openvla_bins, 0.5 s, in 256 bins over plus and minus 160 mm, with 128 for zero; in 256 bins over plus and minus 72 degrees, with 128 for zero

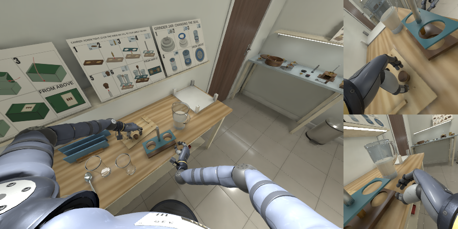R 41 214 796, -42 -20 88, 76 -62 22, 14, tips 15 32 125, 23 61 126, 6 61 126, -10 40 66, -21 39 60. L -267 156 849, 0 67 74, -84 40 -36, 55, tips 15 -11 125, 24 -82 125, 6 -82 125, -10 -40 66, -21 -39 60. Base. Head 11 48. Camera 777, 0 -67 -74

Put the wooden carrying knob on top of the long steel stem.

128 128 128 128 128 128 38 128 128 128 128 128 128 128 128 128 128 128 128 128 128 128 128 128 128 128 128 128 101 128 123 128 128 135 128 128 135 128 128 128 128 128 128 128 128 128 128 128 128
